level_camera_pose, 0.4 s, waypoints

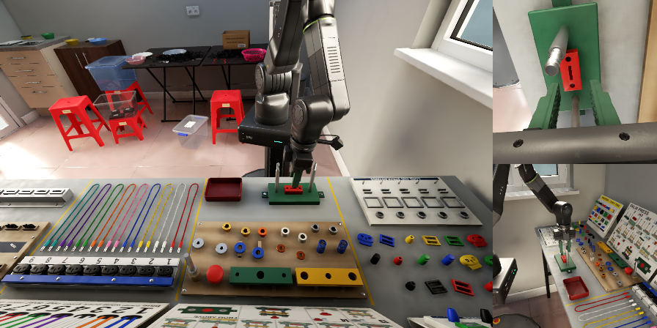R 127 475 486, -7 100 1, -7 1 -100, 33. Base. Camera 1318, -3 64 76, 100 5 0
R532619371493600501493501400033 B500500500

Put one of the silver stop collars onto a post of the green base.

R542613356478597505483501401033
